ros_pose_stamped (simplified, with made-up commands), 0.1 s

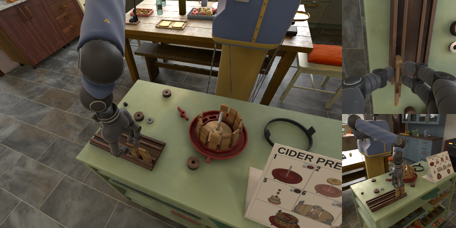R 956 -250 122, -6 0 -100, -100 -1 6, 15, tips 0 -21 177, 15 18 178, -15 16 179. Camera 1145 64 652, -55 -34 -77, -43 90 -9
pose: {position: {x: 0.9563, y: -0.2496, z: 0.1218}, orientation: {x: 0.711, y: -0.703, z: -0.020, w: 0.022}}
gripper: {position: 0.0154}
thumb: {thumb_x: 0.0000, thumb_y: -0.0211, thumb_z: 0.1769}
index: {index_x: 0.0152, index_y: 0.0178, index_z: 0.1783}
middle: {middle_x: -0.0152, middle_y: 0.0158, middle_z: 0.1786}

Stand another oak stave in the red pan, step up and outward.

pose: {position: {x: 0.9563, y: -0.2497, z: 0.1219}, orientation: {x: 0.711, y: -0.703, z: -0.019, w: 0.021}}
gripper: {position: 0.0058}
thumb: {thumb_x: 0.0000, thumb_y: -0.0156, thumb_z: 0.1768}
index: {index_x: 0.0152, index_y: 0.0128, index_z: 0.1783}
middle: {middle_x: -0.0152, middle_y: 0.0098, middle_z: 0.1786}
